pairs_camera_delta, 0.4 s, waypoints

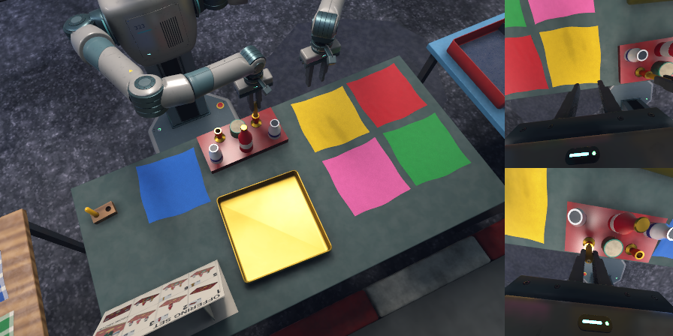R 10 -238 1324, 4 40 92, -91 39 -13, 17. L 231 -327 1274, 5 41 91, -91 39 -13, 44. Base. Camera 1274, -4 -40 -92

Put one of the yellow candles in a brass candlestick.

R: position x=+0 y=+2 z=+5 rotation rx=+0.0 ry=+0.1 rz=+0.0 grip=-8 | L: position x=+0 y=+0 z=+0 | base forward=+0 left=+0 turn_left=+0.0
